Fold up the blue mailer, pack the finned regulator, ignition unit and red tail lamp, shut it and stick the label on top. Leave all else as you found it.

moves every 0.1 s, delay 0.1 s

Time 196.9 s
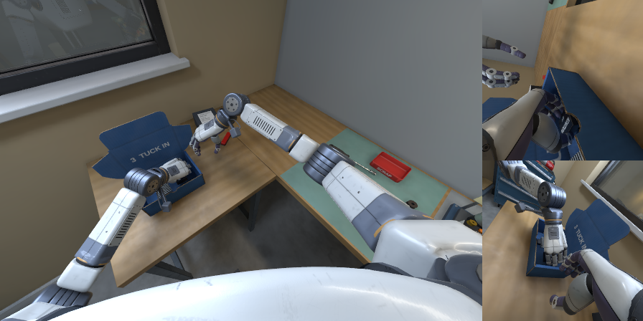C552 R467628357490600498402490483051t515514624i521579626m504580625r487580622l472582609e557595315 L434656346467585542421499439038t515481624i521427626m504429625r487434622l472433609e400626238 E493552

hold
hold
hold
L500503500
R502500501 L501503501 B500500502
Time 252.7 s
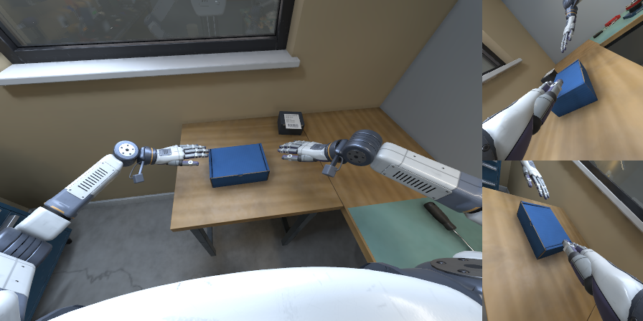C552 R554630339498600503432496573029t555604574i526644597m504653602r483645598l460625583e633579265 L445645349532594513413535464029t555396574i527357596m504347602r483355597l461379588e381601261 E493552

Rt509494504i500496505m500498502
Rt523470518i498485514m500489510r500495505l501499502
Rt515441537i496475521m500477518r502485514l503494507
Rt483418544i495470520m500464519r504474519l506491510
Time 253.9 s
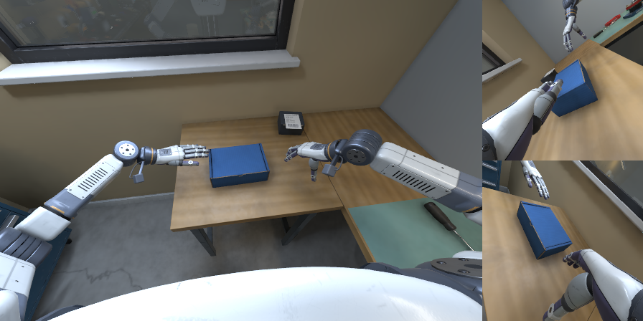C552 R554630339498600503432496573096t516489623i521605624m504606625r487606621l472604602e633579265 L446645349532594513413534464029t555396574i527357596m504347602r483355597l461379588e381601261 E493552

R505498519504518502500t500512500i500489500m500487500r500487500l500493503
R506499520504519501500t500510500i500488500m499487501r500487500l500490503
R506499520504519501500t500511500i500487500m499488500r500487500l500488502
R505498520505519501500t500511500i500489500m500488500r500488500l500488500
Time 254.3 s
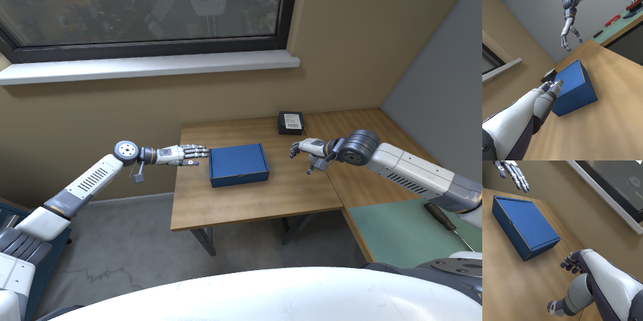C552 R555630345497600508449492586067t515505625i521586626m504589625r487588621l473590609e631583266 L446645349532594513413534464029t555396574i527357596m504347602r483355597l461379588e381601261 E493552

R505498520505519501500t500510500m500488500r500489500l500492499
R505498520504519501500t500509500i500495500m500495500r500495500l500497499
R505498521504519501500t500502500m500496500r500496500l500496500
R505498521505519501500t500503500
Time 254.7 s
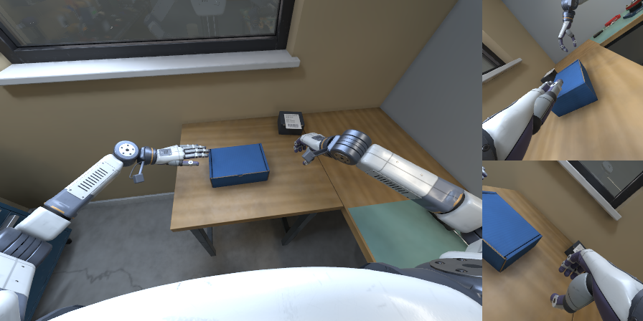C552 R557629354498599514473486595042t515518625i521575625m504574625r487574621l473578609e627591268 L446645349532594513413534464029t555396574i527357596m504347602r483355597l461379588e381601261 E493552

R505499520505519501500t500503499i500497499m500497499r500499500
R505498520504519501500t500501500i500499500m500499500
R504498520504518501500t500501500
R504499520505518500500
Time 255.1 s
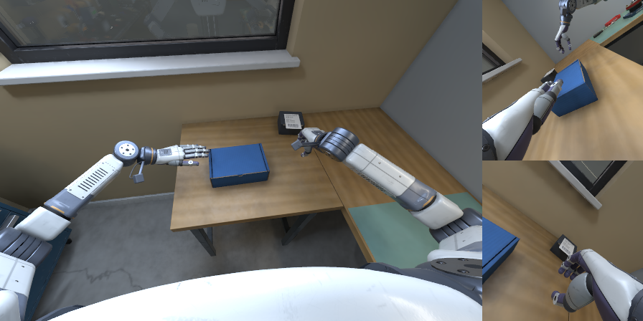C552 R560628362501598520499480598035t515521624i521571625m504572625r487573621l473575609e620599272 L446645349532594513413534464029t555396574i527357596m504347602r483355597l461379588e381601261 E493552

R503504520510512500500
R503508520515504499500
R503512519518499497500
R502511519519497497500
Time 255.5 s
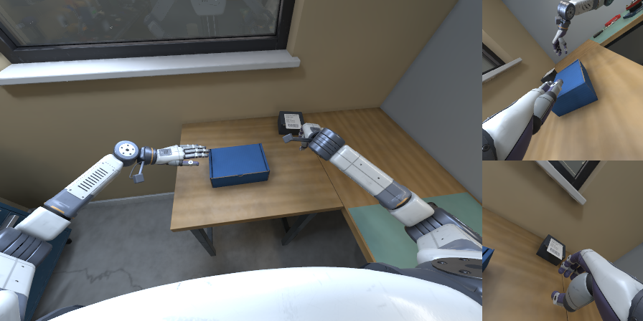C552 R561629371504595532516468593036t515521624i521572625m504572625r487573621l473575609e614606274 L446646349532594513413534464029t555396574i527357596m504347602r483355597l461379588e382601260 E493552

R501512520520497497500
R502512521520497497500
R501513520520497498500
R502512520519497498500
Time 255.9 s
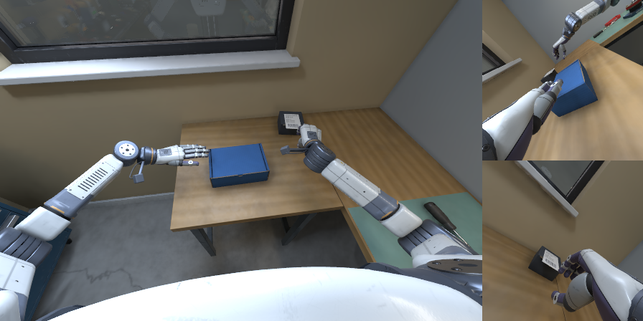C552 R562633380506583556511444582036t515521624i521572625m504572625r487573621l473575609e610612269 L446645349532594513413534464029t555396574i527357596m504347602r483355597l461379588e381601261 E493552

R502513520519497497500e477522491
R502513521518497497500
R501517522512498498500
R501520524
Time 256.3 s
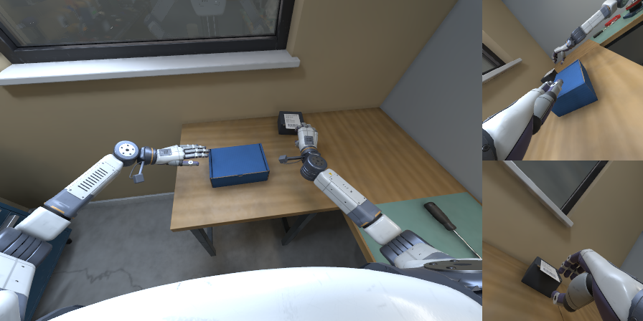C552 R563638389506566575505424565036t515521624i521572625m504572625r487573621l473575609e602621265 L445645349532594513413534464029t555396574i527357596m504347602r483355597l461379588e381601261 E493552

R501515520
hold
hold
R501499499
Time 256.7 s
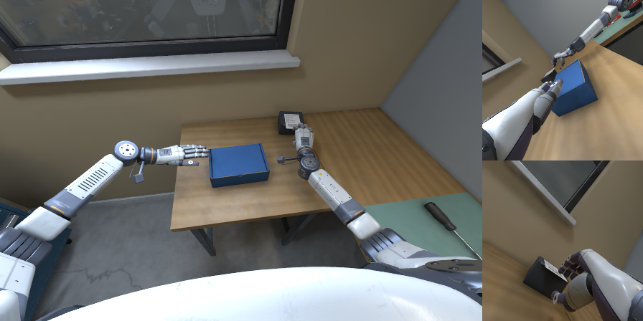C552 R563644396505562578504422562036t515521624i521572625m504572625r487573621l473575609e594625268 L446646349532594513413534464029t555396574i527357596m504347602r483355597l461379588e382601260 E493552

hold
R501500504t500505500i500495500m500495500r500495500l500495500
R501500513
R501499523t500505500i500495500m500495500r500495500l500495500
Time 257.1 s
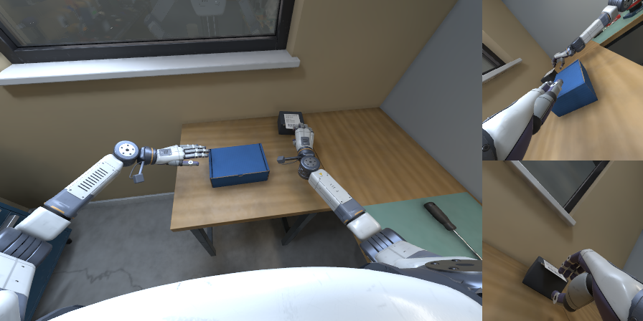C552 R563644396506562578504422562033t515522624i521571625m504571625r487572621l473574609e594625269 L446645349532594513413534464029t555396574i527357596m504347602r483355597l461379588e381601261 E493552

R501500527t500504500i500495500m500495500r500495500l500495500
R502500526t500504500i500495500m500495500r500495500l500495500
R502500522t500504500i500495500m500495500r500495500l500495500
R502499517t500504500i500494500m500495500r500495500l500495500e494495515
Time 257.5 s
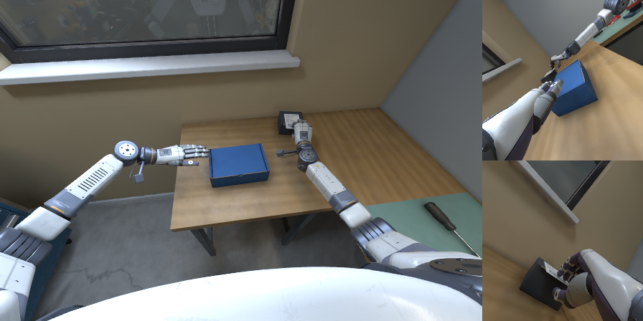C552 R563644406505562578504422562020t515528624i521564626m504564625r487565621l472566609e589624276 L446646349532594513413534464029t555396574i527357596m504347602r483355597l461379588e381601261 E493552

R500500509t500504500i500494500m500495500r500495500l500495500e497496509
R500500503t500505500i500494500m500495500r500495500l500495500
Rt500505500i500494500m500495500r500495500l500495500
Rt500505500i500499500m500494500r500495500l500495500
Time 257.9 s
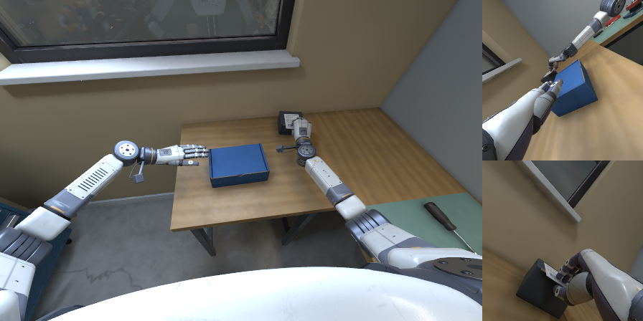C552 R564644411506562578504421562009t515534624i521557626m504558626r487558622l472560609e587622280 L445646349532594513413534464029t555396574i527357596m504347602r483355597l461379588e381601261 E493552

Rt500506500m500499499r500495500l500495500
R500501500500500500500t500505498i499495498m500497498r500493500l500494500
Rt501508497i499492498m500496498
Rr501498499
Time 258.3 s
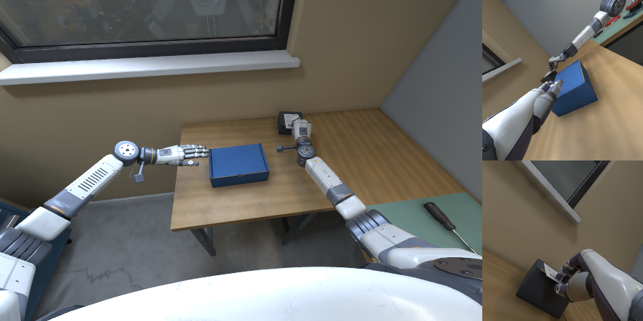C552 R564643411506562579504421561005t515536625i521556626m504556626r487553622l472553609e587622280 L446646349532594513413534464029t555396574i527357596m504347602r483355597l461379588e381601261 E493552

Rt501508498r501497499l501498500
R500502499t501508498
R499498492t501508497i500494498r500497499
R499492486t501509497i500493497m501497499r500496498
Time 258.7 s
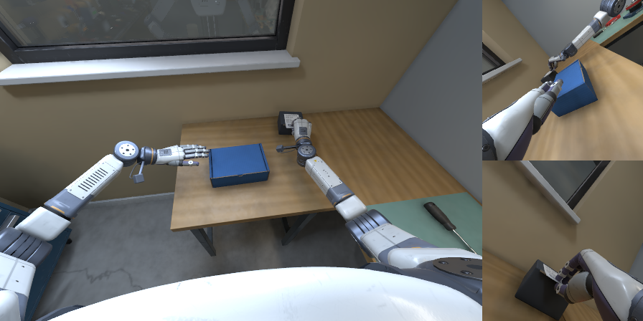C552 R564643411506561579504421561002t515538624i521554626m504555626r488552623l472550609e587622280 L446646349532594513413534464029t555396574i527357596m504347602r483355597l461379588e382601261 E493552

R498482478t500508497i500491497m501496499r501495497l500499500
R499471473t500509497i499491497
R498465472502500500500t501510497r500499499e527492484
R497465471504500500500t501511496i499493497e526493482
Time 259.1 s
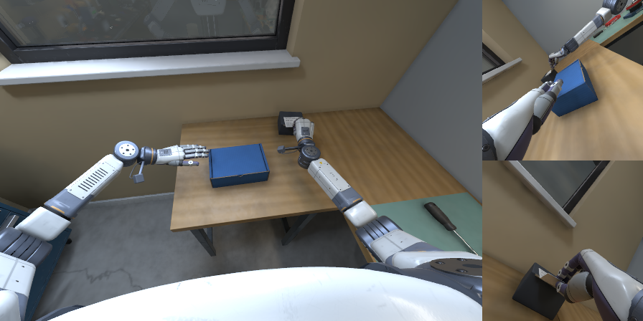C552 R563636403506562579504421561000t515540623i521551625m504553625r488548620l473549609e594622275 L446646349532594513413535464029t555396574i527357596m504347602r483355597l461379588e382601261 E493552

R492465469505499500500m500497498
R484469466505498500500
R468480467504497500500i499492497
R454493469503496500500
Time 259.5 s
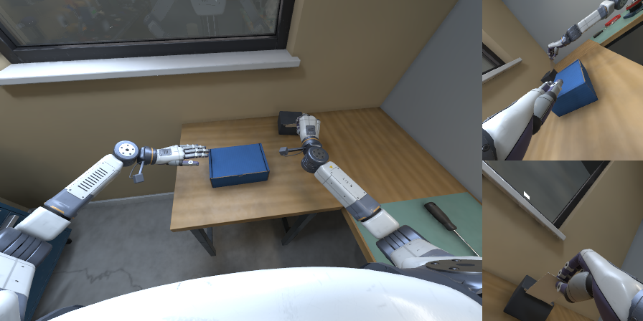C552 R560622391505557582504418557000t515541623i521551625m504553625r487549620l473549609e602619267 L445645349532594513413534464029t555396574i527357596m504347602r483355597l461379588e381601260 E493552

R446500472502495500500e482514492
R446501473502494500500e482513494
R447501473502494500500e480513494
R448501472502495500500e477514493
